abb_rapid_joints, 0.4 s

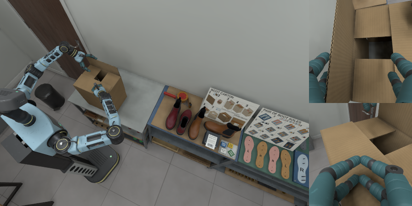R joints 88 44 -100 109 107 -21 64, 489 39 382, 23 84 -50, 96 -26 0, 0, tips 19 -6 131, 19 7 131, -19 4 130, -19 -9 130. L joints 71 46 -50 83 90 -80 39, 605 192 451, 32 -51 -79, -94 -22 -25, 100, tips 18 58 131, 19 -58 131, -19 -59 131, -19 58 131. Torso joints 927. Base. Camera 221 -746 1482, 36 27 -89, 60 -80 0
T_ROB_R: MoveAbsJ [87.7,43.8,-100.2,108.6,107.4,-21.2,63.9], vmax, fine, tool0;
T_ROB_R: g_MoveTo 0.0;
T_ROB_R: Set_thumb [18.6,-6.3,130.9];
T_ROB_R: Set_index [18.6,6.6,130.9];
T_ROB_R: Set_middle [-18.6,3.9,129.5];
T_ROB_R: Set_ring [-18.6,-9.0,130.4];
T_ROB_L: MoveAbsJ [70.9,46.0,-50.3,83.4,89.7,-79.7,39.4], vmax, fine, tool0;
T_ROB_L: g_MoveTo 99.5;
T_ROB_L: Set_thumb [18.5,57.9,131.4];
T_ROB_L: Set_index [18.6,-57.8,131.1];
T_ROB_L: Set_middle [-18.6,-59.1,131.0];
T_ROB_L: Set_ring [-18.6,58.1,131.1];
Set_torso [927.3];
Set_base [0.0,0.0,0.0];

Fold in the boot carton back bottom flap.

T_ROB_R: MoveAbsJ [87.4,43.6,-100.2,108.1,107.5,-21.4,63.4], vmax, fine, tool0;
T_ROB_R: Set_thumb [18.6,-5.3,129.9];
T_ROB_R: Set_index [18.6,2.5,129.0];
T_ROB_R: Set_middle [-18.6,2.3,128.9];
T_ROB_R: Set_ring [-18.6,-4.5,128.9];
T_ROB_L: MoveAbsJ [66.4,51.4,-48.9,94.5,93.0,-80.7,47.3], vmax, fine, tool0;
T_ROB_L: g_MoveTo 99.7;
T_ROB_L: Set_thumb [18.5,57.9,130.7];
T_ROB_L: Set_index [18.6,-58.5,130.7];
T_ROB_L: Set_middle [-18.6,-58.0,130.5];
T_ROB_L: Set_ring [-18.6,57.7,131.0];
Set_base [-0.3,-0.1,0.0];
